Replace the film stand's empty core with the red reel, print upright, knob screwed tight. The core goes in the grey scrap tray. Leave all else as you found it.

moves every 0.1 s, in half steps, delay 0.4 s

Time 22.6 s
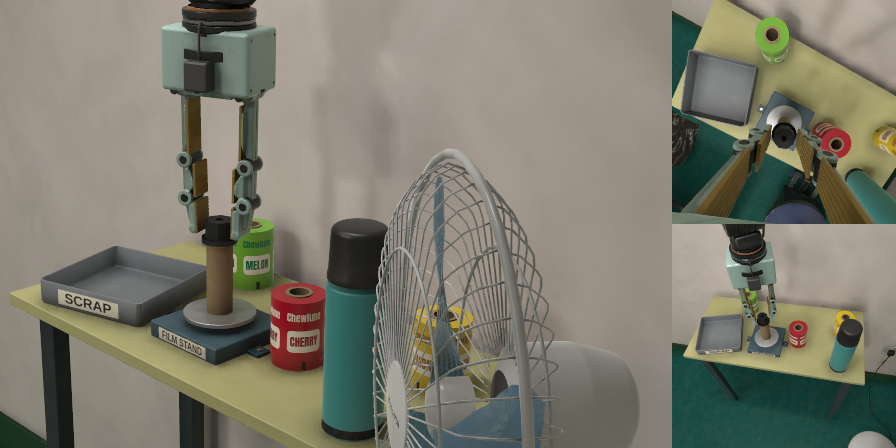C519 R467608574500600500593500463047e456435497

R500500500500578500500
R500500500500580500500
R500500500500580500500
R500500500500580500500
R500500500500580500500
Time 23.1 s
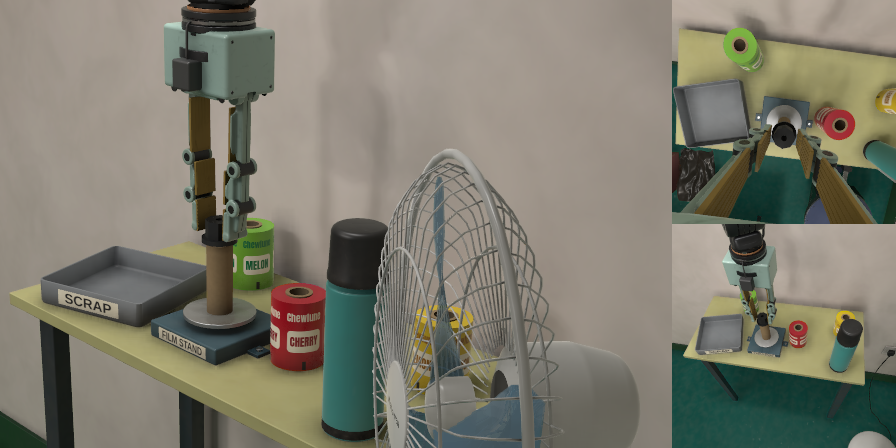C519 R467608574500600500563500422046e456434497

R500500500500578500500
R500500500500578500500
R500500500500580500500
R500500500500580500500
R500500500500580500500
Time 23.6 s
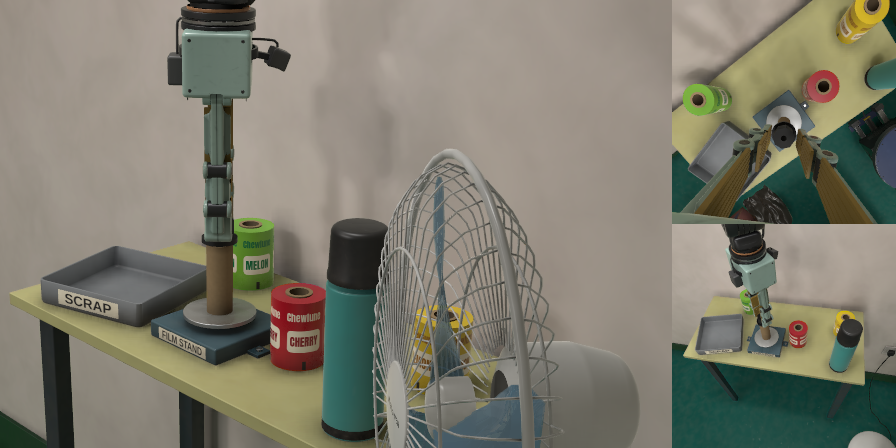C519 R467608574500600500499500400046e456434497

R500500500500580500500
R500500500500580500500
R500500500500580500500
R500500500500580500500
R500500500500580500500
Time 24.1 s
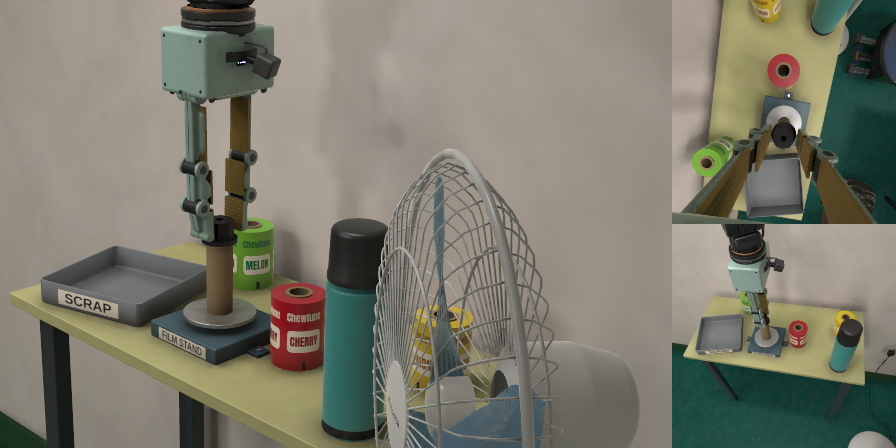C519 R467608574500600500425500434047e456434497

R500500500500580500500
R500500500500580500500
R500500500500578500500
R500500500500578500500
R500500500500580500500
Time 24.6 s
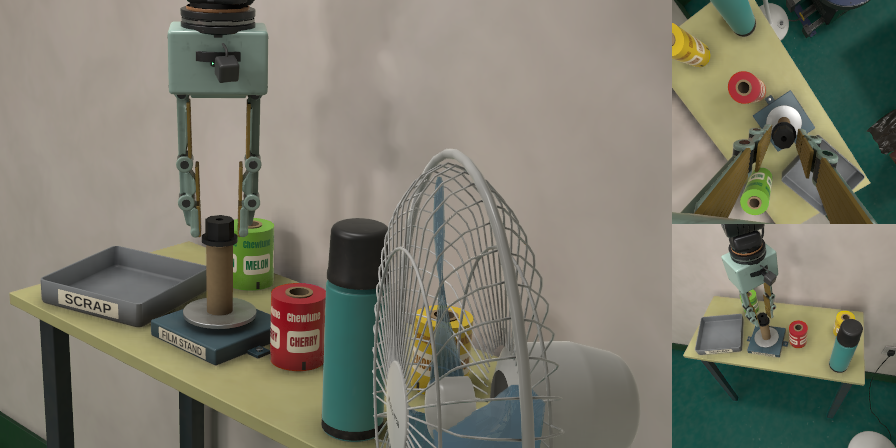C519 R467608574500600500400500496046e456435497

R500500500500580500500
R500500500500580500500
R500500500500580500500
R500500500500580500500
R500500500500580500500
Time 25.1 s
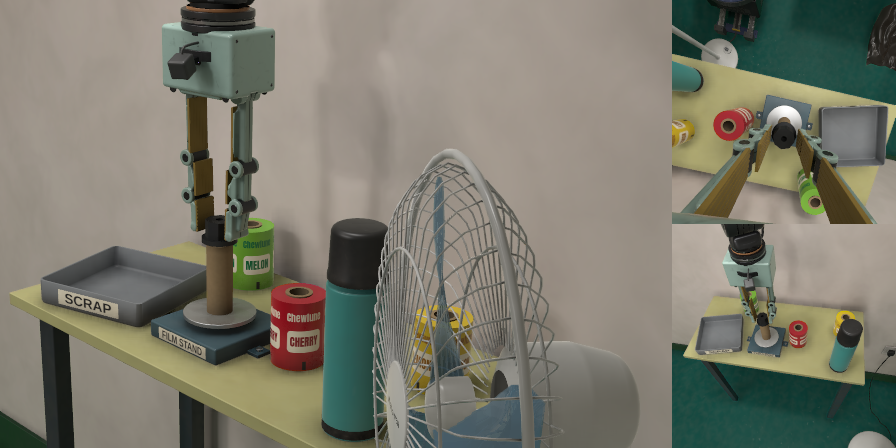C519 R467608574500600500425500566046e456435497

R500500500500580500500
R500500500500580500500
R500500500500580500500
R500500500500580500500
R500500500502580499500
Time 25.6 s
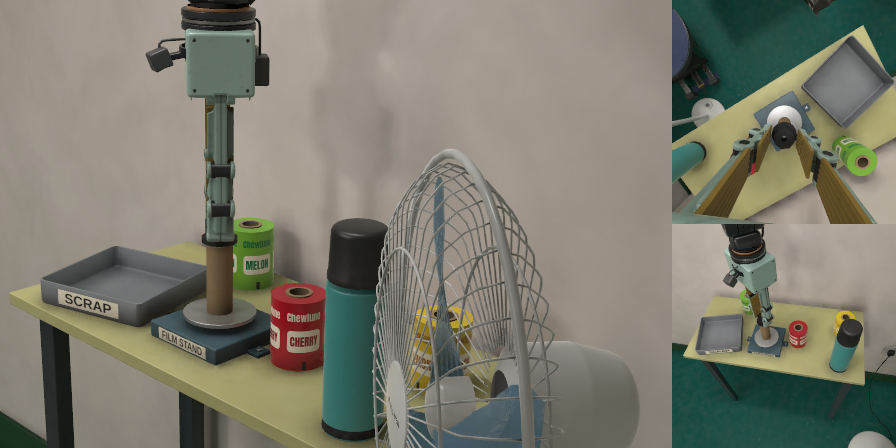C519 R467608574500600500491501600047e456435497

R500500500502580499500
R500498500500580500500
R500500500500578500500
R500500500500558500500
R500500500500526500500
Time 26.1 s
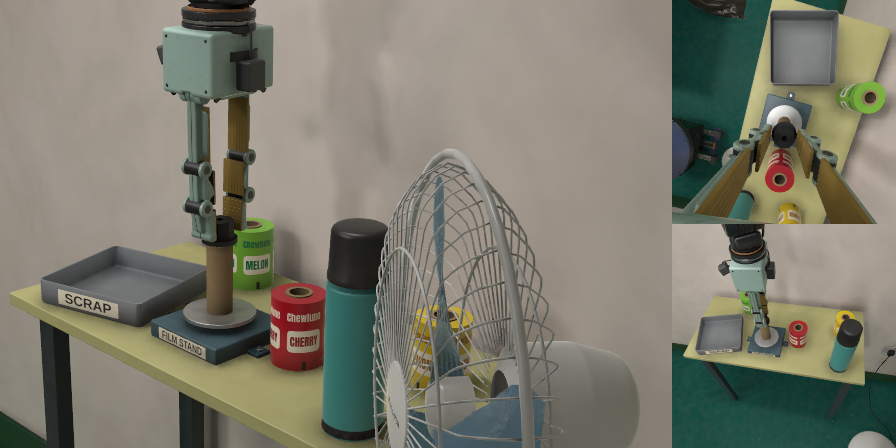C519 R467608574500600500563500578046e456435497

R500500500
R500500500500498500483
hold
R500500500
hold
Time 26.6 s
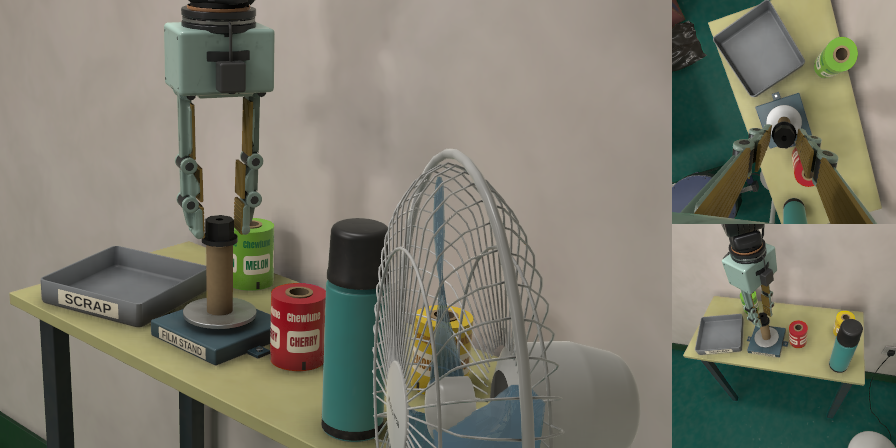C519 R467608574500600500592500538047e456435497

hold
hold
hold
R500500500500490500500
R500500500500474500500
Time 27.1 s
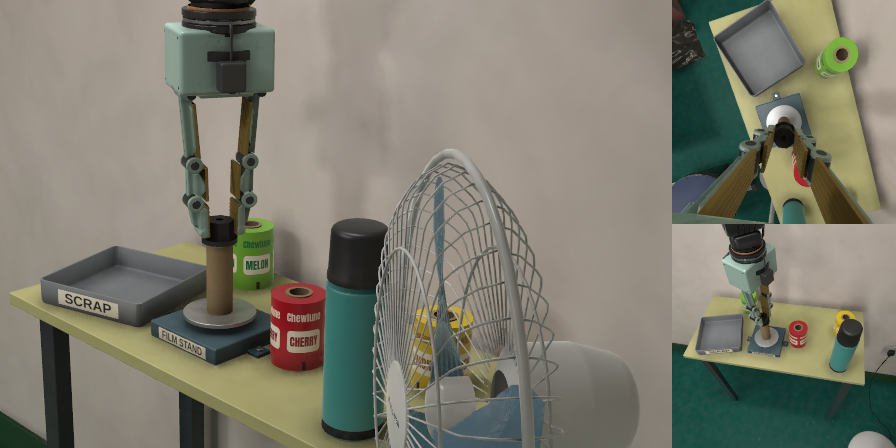C519 R467608574500600500592500539033e456435497

R500498500500454500500
R500498500500434500500
R499496498500422500500
R499496498500420500500
R499494498500420500500
R499494498500420500500
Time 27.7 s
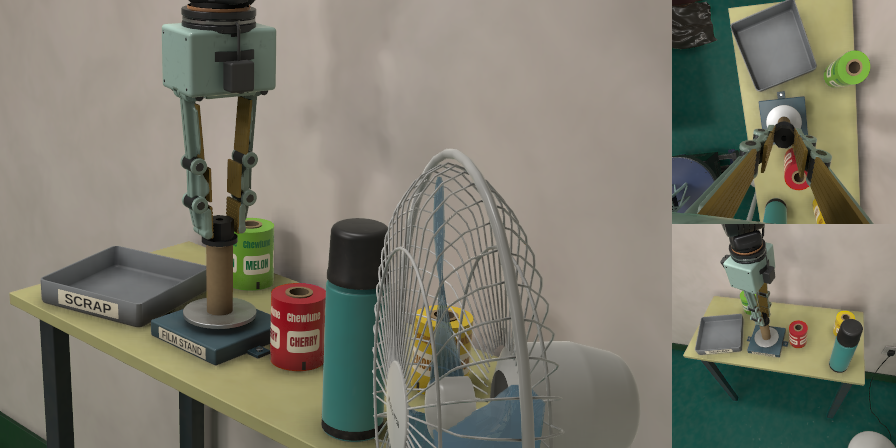C519 R467608574500600500579500561033e456435497

R499494498500420500500
R499494498500420500500
R499494498500420500500
R499494498500420500500
R499494498500420500500
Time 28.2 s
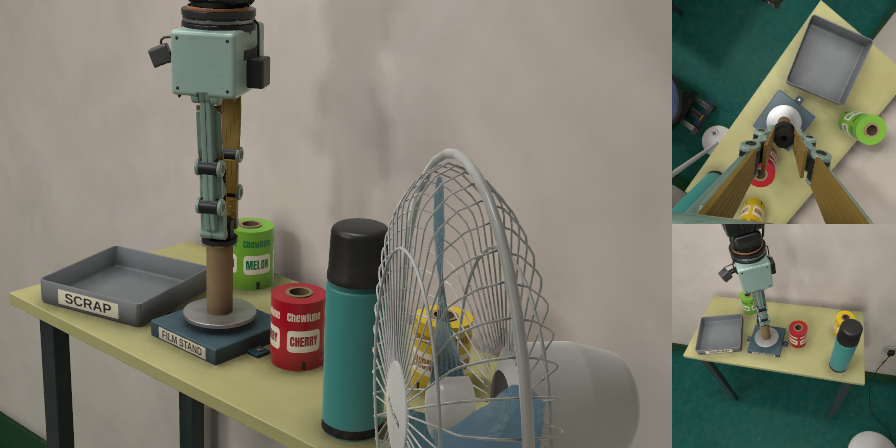C519 R467608574500600500515500599033e456434497

R499494498500420500500
R499494498500422500500
R499494498500420500500
R499494498500420500500
R499494498500420500500
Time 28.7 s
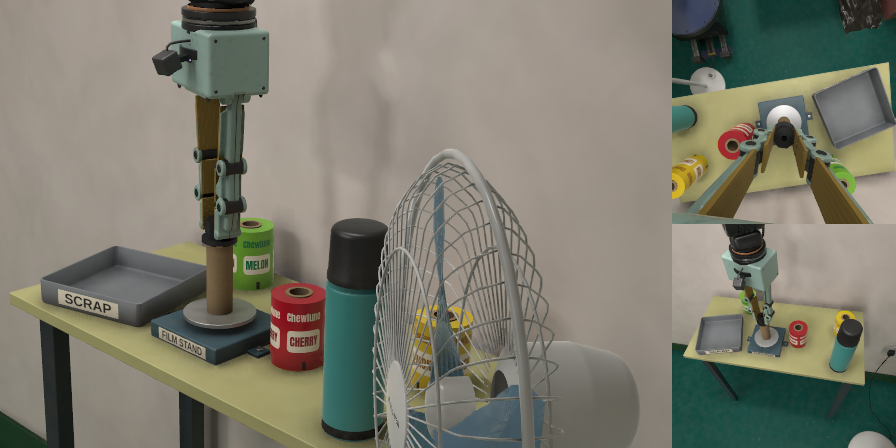C519 R467608574500600500442500582033e456434497

R499494498500420500500
R499494498500420500500
R499494498500420500500
R499494498500420500500
R499494498500420500500
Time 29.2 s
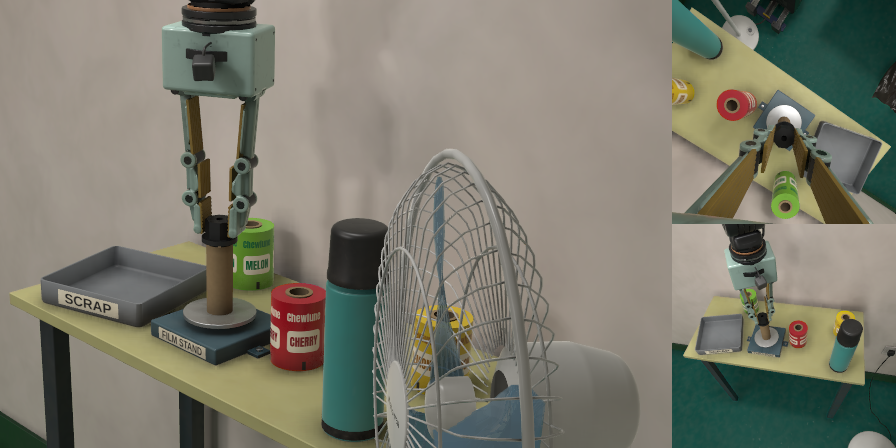C519 R467608574500600500402500519033e456434497

R499494498500420500500
R499494498500420500500
R499494498500420500500
R499494498500420500500
R499494498500420500500
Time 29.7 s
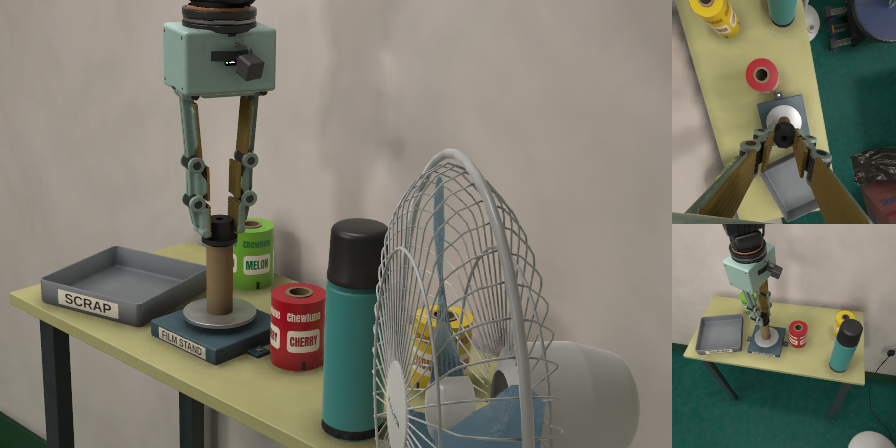C519 R467608574500600500416500446033e456434497

R500494500500420500500
R500494500500420500500
R500494500500420500500
R499494498500420500500
R499494498500420500500
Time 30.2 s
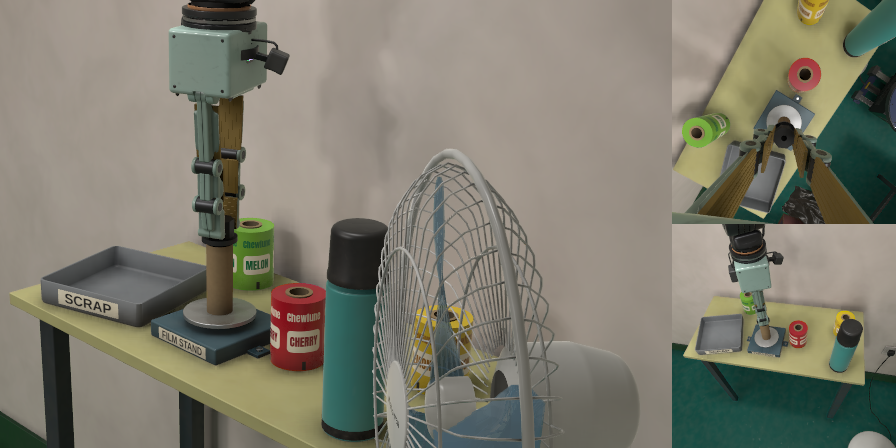C519 R467608574500600500476500403033e456434497

R500494500500420500500
R500494500500420500500
R500494500500420500500
R500494500500420500500
R500494500500438500500
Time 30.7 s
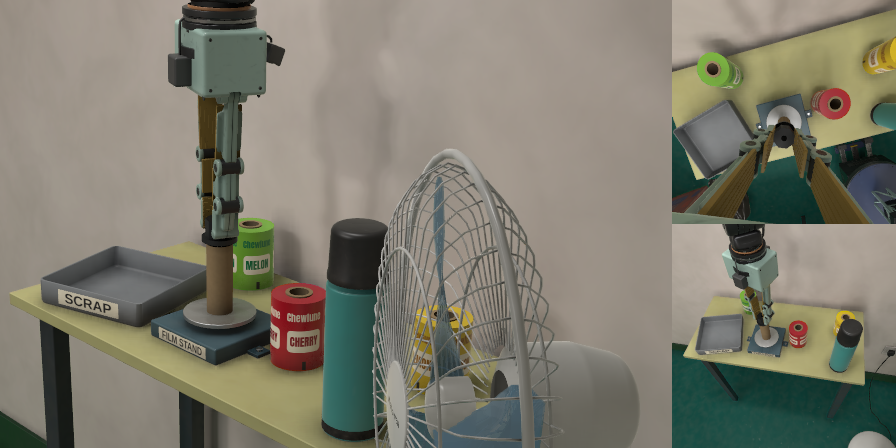C519 R467608574500600500550500413033e456434497

R500494500500470500500
hold
hold
R500500500500500500500
hold
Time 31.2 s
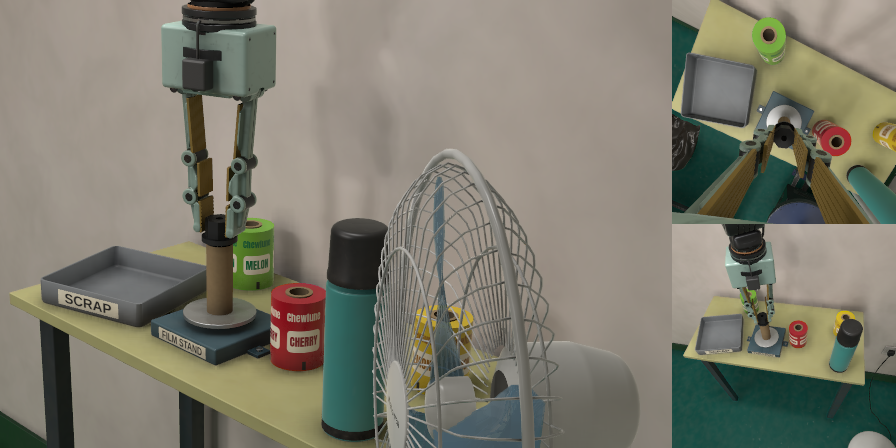C519 R467608574500600500592500462033e456434497

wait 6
R500500500500500500513
hold
hold
hold
hold
R500500500500512500500
R500500500500528500500
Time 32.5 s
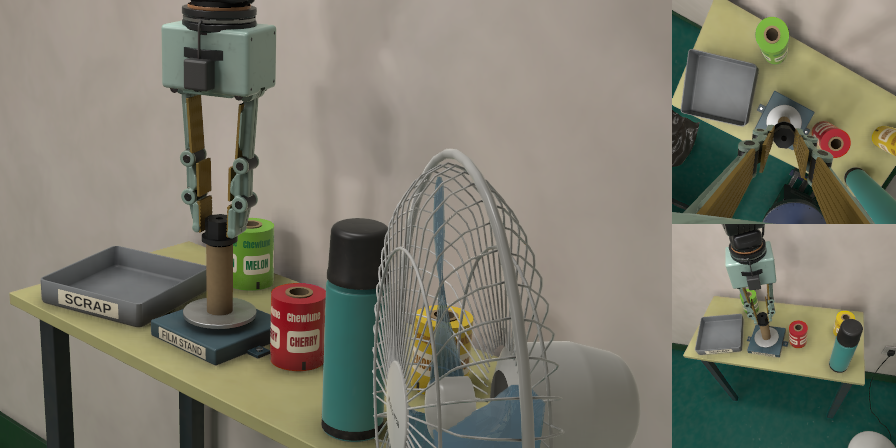C519 R467608574500600500593500463042e456434497

R500500500500546500500
R500500500500566500500
R500500500500578500500
R500500500500580500500
R500500500500580500500
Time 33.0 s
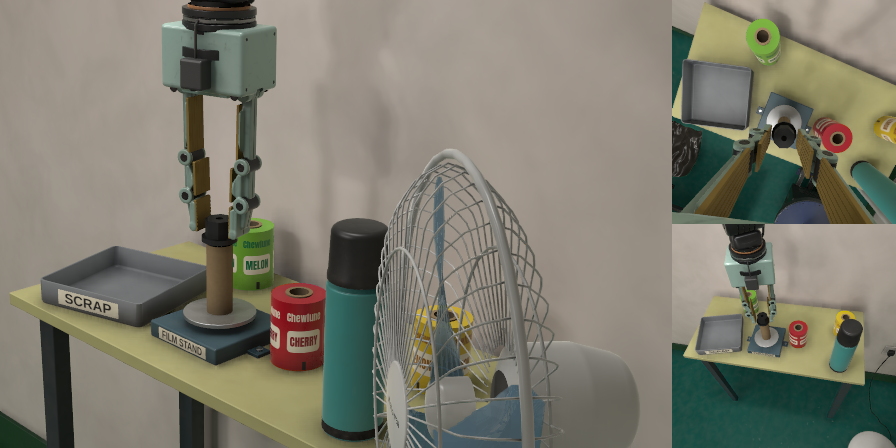C519 R467608574500600500587500450046e456434497

R500500500500580500500
R500500500500580500500
R500500500500580500500
R500500500500580500500
R500500500500580500500
